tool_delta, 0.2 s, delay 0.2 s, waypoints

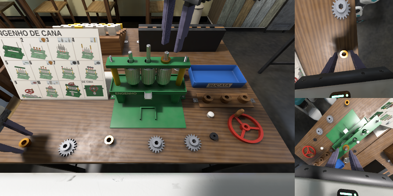R 74 218 353, -1 100 0, -64 0 77, 41. L -465 483 136, 0 100 -1, 0 -1 -100, 54. Base. Head 0 55. Camera 509, 0 82 57, 100 0 0

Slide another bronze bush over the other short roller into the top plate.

R465411493500500499501 L501500499501500500446 B500500500
